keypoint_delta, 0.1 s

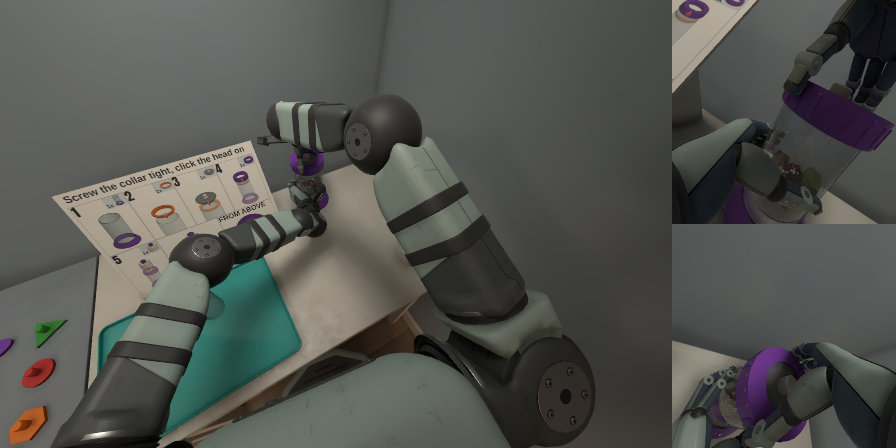R -92 439 554, 1 100 -1, 10 1 100, 81, tips 13 -17 100, 17 96 99, 4 97 102, -10 94 100. L -91 524 547, 33 25 91, 94 -1 -34, 81, tips 13 10 103, 17 -87 105, 3 -86 106, -10 -86 103. Base. Head -20 54. Camera 612, 0 81 58, 100 0 0

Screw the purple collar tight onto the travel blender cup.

R502499496540500506452499495t503493495i500507496m500505496r500508495 L500500500490500504511500496t501481503i500508502m499507500r500504501 B500500500
